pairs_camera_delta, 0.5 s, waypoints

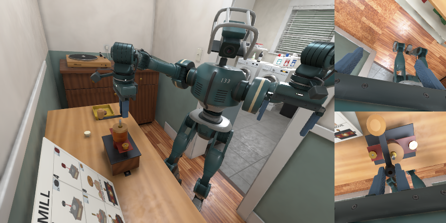R -162 4 564, -14 87 48, -51 -48 72, 21. L 360 39 481, -13 87 47, -82 -37 45, 110. Base. Camera 529, 13 -87 -47

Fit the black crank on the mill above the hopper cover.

R: position x=-19 y=+17 z=+13 rotation rx=-0.5 ry=-0.4 rz=+0.6 grip=-21 | L: position x=+0 y=+0 z=+0 | base forward=+0 left=+0 turn_left=+0.0
